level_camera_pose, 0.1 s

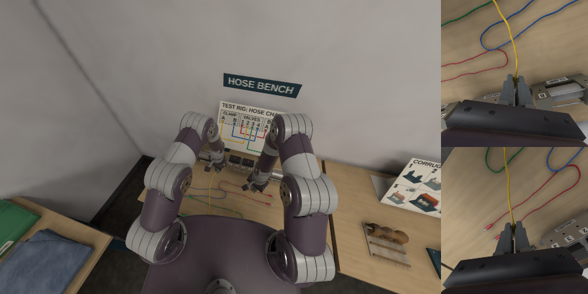R 185 779 322, 0 100 0, -70 0 72, 10. L -17 776 441, 1 100 -1, -72 1 70, 10. Base. Camera 899, 0 78 62, 100 0 0
R546695331500600500430500572010 L496694360501600499428501570010 B500500500

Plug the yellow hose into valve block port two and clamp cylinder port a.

R537698340500600501421499561000 L481698366500600500420500560000
